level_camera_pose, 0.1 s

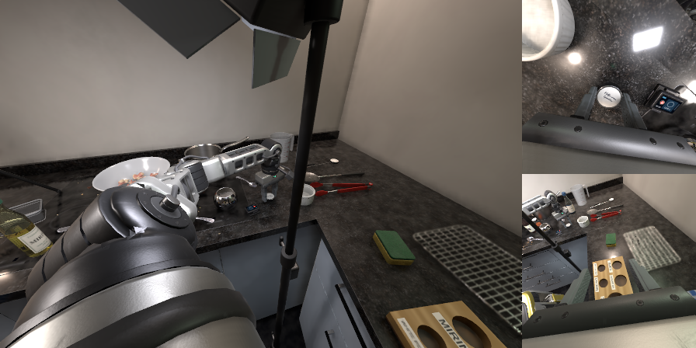R 400 157 -42, -4 57 82, 99 -6 9, 69. L 34 455 558, 0 100 0, -78 0 -63, 43. Base. Head 55 32. Camera 474, 0 53 85, 100 0 0
R600539240496557582599494509069 L509614389500600500422500437043 B500500500 E500500

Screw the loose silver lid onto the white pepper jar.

R600548249485556581597494522066 L509608389500600500422500437038
